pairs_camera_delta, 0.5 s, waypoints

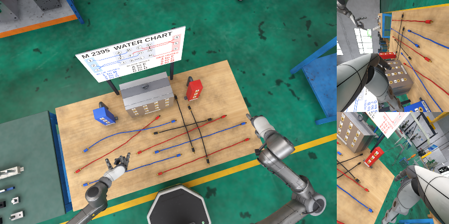R 434 72 1018, 16 12 98, -36 -92 17, 74, tips 9 -10 133, 17 112 134, 6 47 80, -11 43 71. L -274 253 1087, -24 -55 80, -95 29 -8, 73, tips 9 10 133, 17 -111 135, 7 -47 80, -11 -43 71. Base. Camera 1350, 1 -24 -97

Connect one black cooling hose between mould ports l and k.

R: position x=-113 y=-63 z=+97 rotation rx=+15.9 ry=+16.2 rz=-24.2 grip=+1 thumb thumb_x=+0 thumb_y=+0 thumb_z=+0 middle middle_x=+0 middle_y=+0 middle_z=+0 ring ring_x=+0 ring_y=+0 ring_z=+0 | L: position x=+0 y=+0 z=+0 rotation rx=+0.0 ry=+0.1 rz=+0.0 grip=-1 thumb thumb_x=+0 thumb_y=+0 thumb_z=+0 index index_x=+0 index_y=-2 index_z=+0 middle middle_x=+0 middle_y=+0 middle_z=+0 ring ring_x=+0 ring_y=+0 ring_z=+0 | base forward=+0 left=+0 turn_left=+0.0
